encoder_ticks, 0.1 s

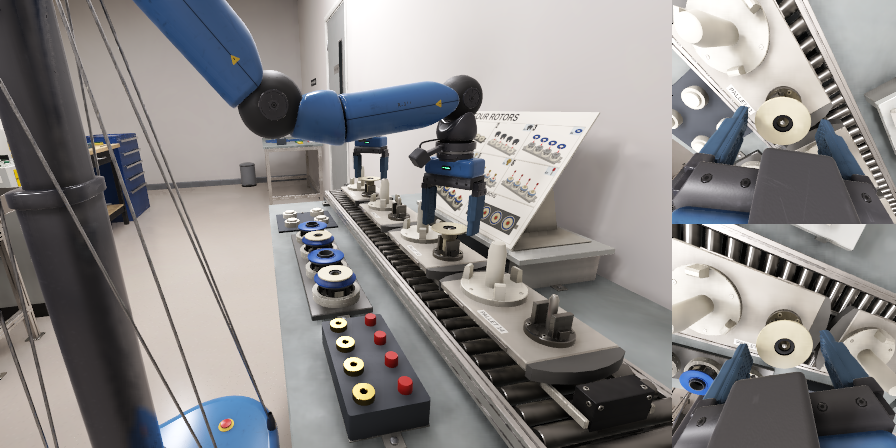R joints -4 30 67 0 -97 -27, 614 -182 106, 0 0 -100, 51 -86 0, 84. L joints 13 33 63 0 -96 32, 611 342 107, 0 0 -100, 71 -70 0, 84. Torso joints 845. Base. Camera 282 -776 322, 17 93 -31, 98 -19 -3
2007,2393,2808,2048,943,1740,84,2200,2418,2767,2046,958,2413,84,845,0,0,2048

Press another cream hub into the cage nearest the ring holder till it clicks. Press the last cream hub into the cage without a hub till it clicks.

2007,2394,2800,2048,950,1740,84,2200,2416,2762,2046,966,2412,84,845,0,0,2048
